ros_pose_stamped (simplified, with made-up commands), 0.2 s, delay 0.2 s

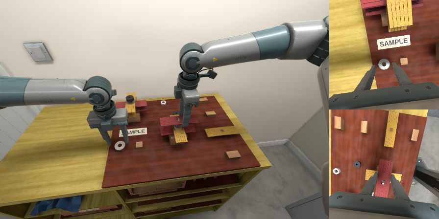R 519 -142 144, 0 0 -100, -100 0 0, 48. L 498 143 68, 0 0 -100, 0 -100 0, 62. Base. Camera 139 -11 558, 73 -10 -67, -13 -99 0
right_pose: {position: {x: 0.5189, y: -0.1418, z: 0.1441}, orientation: {x: 0.707, y: -0.708, z: -0.001, w: 0.002}}
right_gripper: {position: 0.0476}
left_pose: {position: {x: 0.4984, y: 0.1431, z: 0.0676}, orientation: {x: -1.000, y: 0.000, z: 0.000, w: 0.002}}
left_gripper: {position: 0.0616}
base: {forward: 0.0000, left: 0.0000, turn_left: 0.000}

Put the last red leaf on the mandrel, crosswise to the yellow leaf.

right_pose: {position: {x: 0.5190, y: -0.1417, z: 0.1382}, orientation: {x: 0.707, y: -0.708, z: -0.001, w: 0.001}}
right_gripper: {position: 0.0469}
left_pose: {position: {x: 0.4983, y: 0.1432, z: 0.0676}, orientation: {x: -1.000, y: 0.000, z: 0.000, w: 0.002}}
base: {forward: 0.0001, left: 0.0001, turn_left: 0.000}
